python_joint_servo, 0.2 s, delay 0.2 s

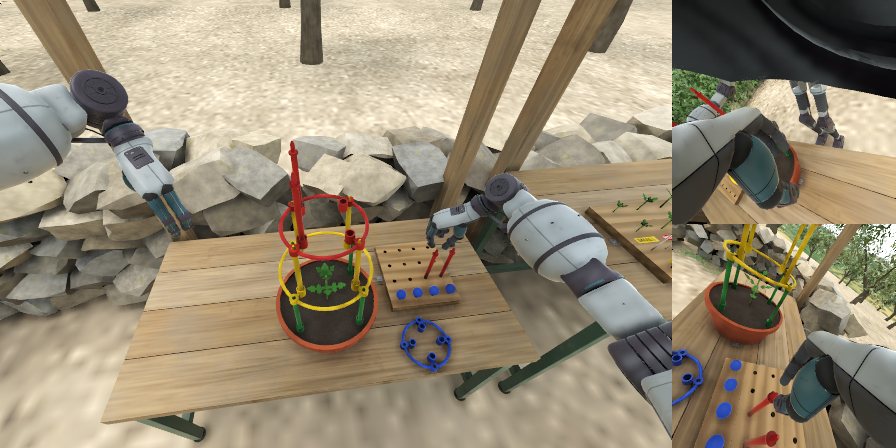R joints 51 39 -37 71 85 -76 -69, 725 -304 224, -1 0 -100, 20 98 0, 7, tips 21 38 153, 24 78 155, 9 54 93. L joints 91 69 -80 96 124 -96 -97, 546 393 482, -2 -1 -100, 60 80 -2, 56, tips 22 -19 153, 33 -96 154, 9 -96 154. Torso joints 548. Head 3 46. Camera 136 4 908, 70 4 -72, 5 -100 0
right.servo_j([0.899, 0.689, -0.650, 1.240, 1.489, -1.327, -1.206])
right.gripper.move(0.007)
right.move_thumb(0.021, 0.038, 0.153)
right.move_index(0.024, 0.078, 0.155)
right.move_middle(0.009, 0.054, 0.093)
left.servo_j([1.582, 1.198, -1.404, 1.675, 2.158, -1.675, -1.701])
left.gripper.move(0.056)
left.move_thumb(0.022, -0.019, 0.153)
left.move_index(0.033, -0.096, 0.154)
left.move_middle(0.009, -0.096, 0.154)
torso.move(0.548)
head.move(0.051, 0.800)

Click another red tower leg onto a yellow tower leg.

right.servo_j([0.893, 0.678, -0.666, 1.208, 1.492, -1.302, -1.234])
right.move_thumb(0.021, 0.039, 0.153)
left.move_thumb(0.022, -0.020, 0.153)
left.move_index(0.033, -0.096, 0.155)
